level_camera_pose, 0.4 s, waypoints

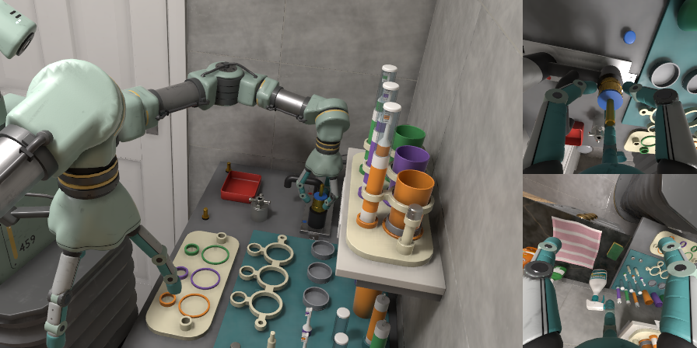R -159 445 434, 0 100 0, 37 0 93, 142, tips 0 -82 147, 71 41 147, -71 41 147. L 201 745 1083, 0 100 1, 50 0 -87, 44, tips 0 30 147, 26 -15 147, -26 -15 146. Base. Camera 841, 3 53 85, 100 -7 0
R460611358500600500537500593142t500500500i500500500m500500500 L550686521500600501550500413044t500500500i500500500m500500500 B500500500

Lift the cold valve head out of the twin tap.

R460611359500600500537500593142 L551686521500600500452500412033t500495500i495503500m504502500 B501499500
